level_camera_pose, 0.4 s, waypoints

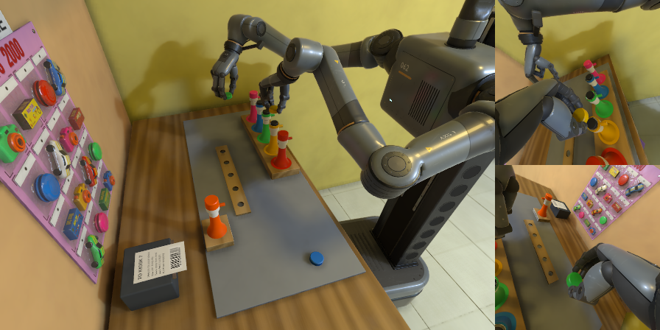R -86 411 879, -1 100 0, -65 -1 -76, 26, tips 16 27 123, 26 70 124, 6 68 124, -14 43 56. L 76 414 771, -1 100 1, 64 1 -77, 26, tips 16 -26 123, 25 -68 124, 6 -67 124, -14 -43 56. Base. Camera 626, -2 65 76, 100 3 0
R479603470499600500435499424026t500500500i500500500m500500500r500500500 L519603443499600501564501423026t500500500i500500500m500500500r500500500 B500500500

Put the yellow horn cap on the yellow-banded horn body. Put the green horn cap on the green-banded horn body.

R478603470499600499435499424010t502518495i500493498m500489496 L519610442499600501564501423010t501485496i499508498m500508497 B500500499
